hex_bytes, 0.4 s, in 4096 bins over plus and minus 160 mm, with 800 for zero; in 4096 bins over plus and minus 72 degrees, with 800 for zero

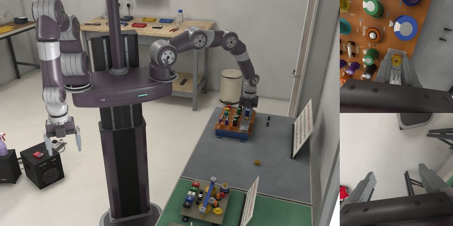R -401 693 1012, 0 100 0, 97 0 26, 94. L 406 865 1554, 0 100 0, 95 0 -31, 24. Base. Camera 938, -1 47 88, 100 1 0

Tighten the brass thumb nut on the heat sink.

8008008008008008000008017FB7F67FD7FCBDAFFF800800800
